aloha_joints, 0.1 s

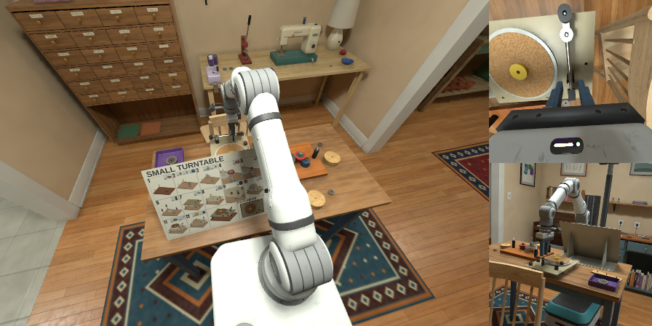R joints -6 52 72 0 55 -84, 724 65 907, 1 0 -100, 100 0 1, 29. Torso joints 518. Base. Head -11 51. Camera -2 136 1546, 61 -11 -78, -18 -98 0
[-0.099, 0.908, 1.260, -0.003, 0.966, -1.474, 0.27, 0.518, 0.000, 0.000, 0.000, -0.184, 0.898]

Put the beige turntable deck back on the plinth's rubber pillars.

[-0.098, 0.910, 1.262, -0.001, 0.960, -1.475, 0.27, 0.518, 0.000, 0.000, 0.000, -0.184, 0.898]
